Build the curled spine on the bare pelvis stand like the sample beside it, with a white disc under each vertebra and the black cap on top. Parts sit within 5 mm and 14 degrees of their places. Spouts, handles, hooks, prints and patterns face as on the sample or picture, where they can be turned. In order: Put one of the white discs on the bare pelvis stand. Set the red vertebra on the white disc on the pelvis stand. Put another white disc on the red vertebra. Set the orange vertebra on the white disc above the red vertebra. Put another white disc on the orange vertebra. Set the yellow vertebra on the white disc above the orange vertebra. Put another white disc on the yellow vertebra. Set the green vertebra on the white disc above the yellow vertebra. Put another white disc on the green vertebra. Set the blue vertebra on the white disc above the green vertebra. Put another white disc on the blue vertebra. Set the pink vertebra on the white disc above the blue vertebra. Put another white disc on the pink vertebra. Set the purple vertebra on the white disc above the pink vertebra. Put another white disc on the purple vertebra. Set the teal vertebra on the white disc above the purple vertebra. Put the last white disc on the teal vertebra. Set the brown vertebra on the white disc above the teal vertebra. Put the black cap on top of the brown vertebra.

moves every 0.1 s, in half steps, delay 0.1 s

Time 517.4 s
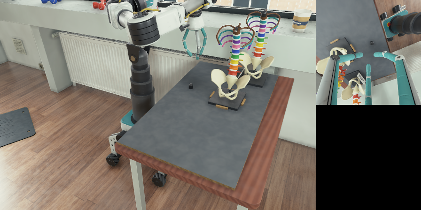C534 R544626549508599511488490599041t500474699i523513700m477513699e487564469

R486634535485472506500e549554523
R488626531486476508500e548552525
R490614527488478507500e542550526
R494596522492484506500e530546520
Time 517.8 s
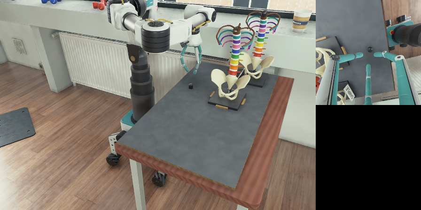C534 R542649554502600503473497596041t500474699i523513700m477513699e497573473

R495578516495488504500
R497556510497492502500
R498536504
hold
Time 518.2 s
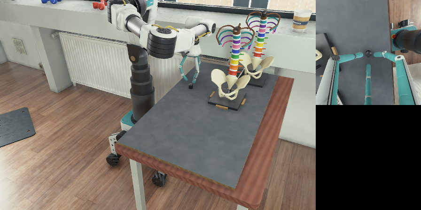C534 R541662556500600500466500594041t500474699i523513700m477513699e502580476

hold
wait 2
R498502501
R497508500
R494520499
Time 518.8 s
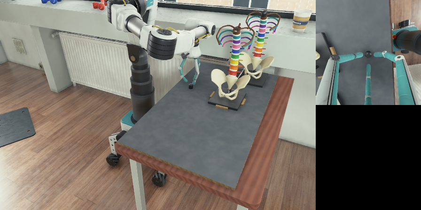C534 R541663556500600500466500594041t500474699i523513700m477513699e502581477

R493528498
R494530499
R497526500
R500518503
